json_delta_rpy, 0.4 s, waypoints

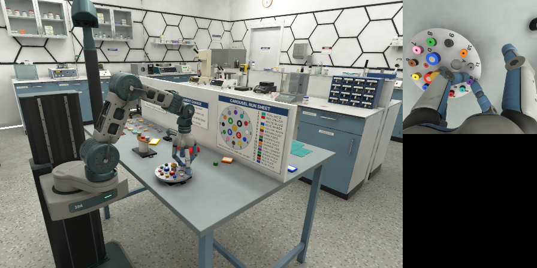R 209 454 903, 1 0 -100, 44 90 0, 10, tips 0 -14 158, 97 0 155, 0 15 158, -98 0 156. Base. Camera 1041 -139 1407, -73 60 -33, 64 77 2

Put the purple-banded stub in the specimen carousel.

{"arm": {"position": {"x": 0.1, "y": 0.3, "z": -3.5}, "rotation": {"roll": 0.0, "pitch": 0.4, "yaw": 0.5}, "grip": 0.00, "thumb": {"thumb_x": 0.0, "thumb_y": 6.3, "thumb_z": -2.8}, "index": {"index_x": 0.1, "index_y": 0.0, "index_z": -0.1}, "middle": {"middle_x": 0.0, "middle_y": -10.7, "middle_z": -4.7}, "ring": {"ring_x": 0.2, "ring_y": 0.0, "ring_z": 0.1}}, "base": {"forward": -0.2, "left": 0.0, "turn_left": 0.0}}
